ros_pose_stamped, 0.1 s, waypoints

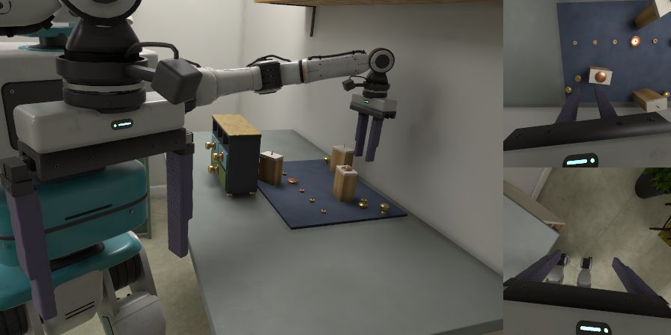R 430 -96 260, 0 0 -100, 0 -100 0, 128. L 262 732 158, 0 -1 -100, -94 35 -1, 37. Base. Camera 735 -245 497, -63 69 -36, 72 69 6
right_pose: {position: {x: 0.4295, y: -0.0965, z: 0.2604}, orientation: {x: -1.000, y: 0.000, z: -0.001, w: 0.001}}
right_gripper: {position: 0.1280}
left_pose: {position: {x: 0.2619, y: 0.7316, z: 0.1582}, orientation: {x: 0.568, y: -0.823, z: 0.005, w: 0.000}}
left_gripper: {position: 0.0366}
base: {forward: 0.0000, left: 0.0000, turn_left: 0.000}

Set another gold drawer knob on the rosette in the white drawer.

right_pose: {position: {x: 0.4287, y: -0.0967, z: 0.2607}, orientation: {x: -1.000, y: 0.000, z: -0.001, w: 0.001}}
left_pose: {position: {x: 0.3184, y: 0.7306, z: 0.1482}, orientation: {x: 0.563, y: -0.826, z: -0.001, w: -0.002}}
base: {forward: -0.0003, left: -0.0001, turn_left: 0.000}
